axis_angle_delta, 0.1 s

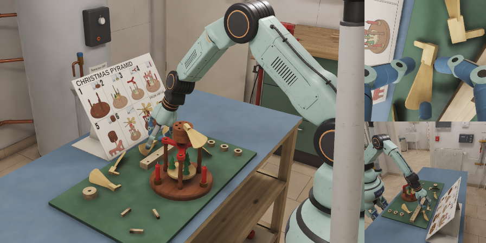R 622 -94 54, 41 3 -91, -89 22 -39, 52, tips 0 -21 146, 18 11 147, -52 30 147. Base. Camera -161 903 738, 50 -75 -44, -83 -56 2

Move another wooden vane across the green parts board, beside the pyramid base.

position: 0.0 0.0 -0.6; thumb: 0.0 0.0 0.0; index: 0.0 0.0 0.0; middle: 0.0 0.0 0.0
base: 0.0 0.0 0.0
